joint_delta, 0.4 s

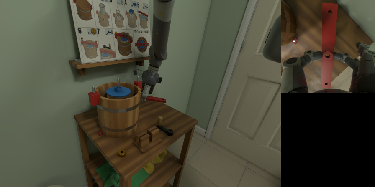R joints -24 77 -32 87 71 42 -26, 669 51 61, 15 15 -98, 74 -67 1, 30, tips 0 -29 158, 30 95 176, 0 25 160, -30 102 173. Torso joints 897. Base. Camera 56 491 438, 75 -51 -42, -54 -84 5

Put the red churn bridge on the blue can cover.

R553343519646460598362486t500508498i500500500m500487495r500495502 T498 B500500500
